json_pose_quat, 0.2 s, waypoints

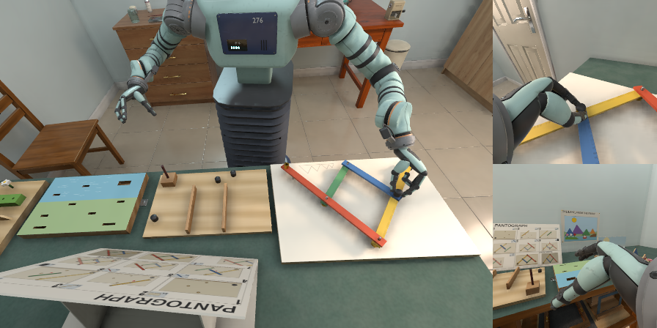R 358 -327 958, 61 55 -57, 79 -50 37, 81, tips 13 -10 103, 18 89 104, 3 90 105. L 497 453 860, 56 -29 -77, -46 -89 1, 6, tips 13 -26 104, 13 -51 105, 6 -37 53. Base. Camera 887 139 1380, -64 -15 -75, -16 99 -7
{"right": {"position": [0.358, -0.327, 0.958], "rotation": [0.064, -0.732, -0.498, -0.461], "gripper": 0.081, "thumb": [0.013, -0.010, 0.103], "index": [0.018, 0.089, 0.104], "middle": [0.003, 0.090, 0.105]}, "left": {"position": [0.497, 0.453, 0.860], "rotation": [0.082, 0.916, -0.219, 0.327], "gripper": 0.006, "thumb": [0.013, -0.026, 0.104], "index": [0.013, -0.051, 0.105], "middle": [0.006, -0.037, 0.053]}, "base": [0.000, 0.000, 0.000]}

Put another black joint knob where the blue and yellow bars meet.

{"right": {"position": [0.358, -0.327, 0.957], "rotation": [0.062, -0.730, -0.498, -0.464]}, "left": {"gripper": 0.007, "thumb": [0.013, -0.023, 0.104], "index": [0.013, -0.052, 0.105]}}
